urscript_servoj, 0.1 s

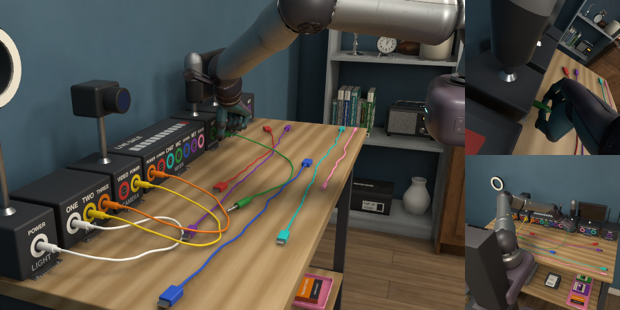R joints -31 84 -62 78 40 37 76, 639 -146 828, 17 -1 -99, -1 -100 0, 1, tips 17 35 105, 19 57 107, 6 45 63, -10 43 56, -22 42 50. Torso joints 728. Base. Camera 184 998 1196, 33 -89 -32, -94 -35 0
servoj([-0.5414, 1.4579, -1.0746, 1.3637, 0.6956, 0.6497, 1.3289])
rq_move(253)
set_thumb([0.017, 0.035, 0.105])
set_index([0.019, 0.057, 0.107])
set_middle([0.006, 0.045, 0.063])
set_ring([-0.010, 0.043, 0.056])
set_little([-0.022, 0.042, 0.050])
set_torso([0.728])
set_base([0.000, 0.000, 0.0000])

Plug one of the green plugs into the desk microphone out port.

servoj([-0.5256, 1.4712, -1.0857, 1.3048, 0.6864, 0.6823, 1.3467])
rq_move(255)
set_thumb([0.021, 0.058, 0.090])
set_index([0.024, 0.035, 0.090])
set_ring([-0.011, 0.044, 0.055])
